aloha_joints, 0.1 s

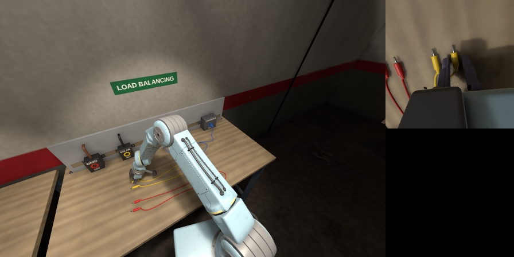R joints -26 57 17 96 27 25 -104, 477 416 22, -10 45 -89, 98 21 -1, 22. Torso joints 547. Base. Camera 23 166 745, 75 -17 -64, -22 -98 0
[-0.454, 0.992, 0.290, 1.667, 0.468, 0.436, -1.820, 0.30, 0.547, 0.000, 0.000, 0.000]

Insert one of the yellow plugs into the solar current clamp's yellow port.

[-0.448, 1.010, 0.297, 1.662, 0.474, 0.422, -1.821, 0.30, 0.547, 0.000, 0.000, 0.000]
